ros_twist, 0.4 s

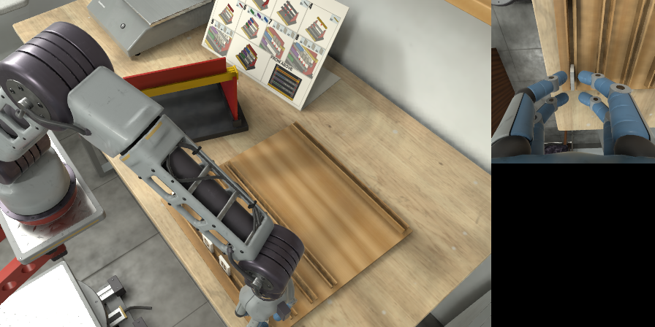R 520 -558 67, 0 0 -100, 100 -3 0, 15, tips 19 -15 147, 18 15 147, -18 16 146, -18 -15 146. Base. Camera 332 -745 900, 36 47 -80, 79 -61 0

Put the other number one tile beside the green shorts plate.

twist: {linear: {x: 0.000, y: 0.000, z: -0.032}, angular: {x: 0.00, y: 0.00, z: 0.00}}
gripper: {position: 0.014}
thumb: {thumb_x: 0.000, thumb_y: 0.000, thumb_z: 0.000}
index: {index_x: 0.000, index_y: 0.000, index_z: 0.000}
middle: {middle_x: 0.000, middle_y: 0.000, middle_z: 0.000}
ring: {ring_x: 0.000, ring_y: 0.000, ring_z: 0.000}
cmd_vel: {linear: {x: 0.000, y: 0.000}, angular: {z: 0.000}}
